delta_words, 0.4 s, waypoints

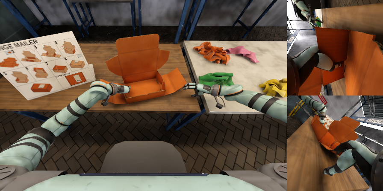R 281 497 327, -48 84 23, -75 -53 38, 63, tips 13 1 105, 18 77 106, 4 77 105. L -114 506 357, -3 75 66, -100 0 -5, 0, tips 16 -33 104, 18 -43 106, 3 -41 104. Base. Head 0 50. Camera 1337, 0 86 52, 100 0 0

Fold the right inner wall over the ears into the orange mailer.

R left 1 away 3 tipaway 0 open 1t500500500i500500500m500500500 L down 2 tipaway 0t505466478i496528484m502509494 B500500500
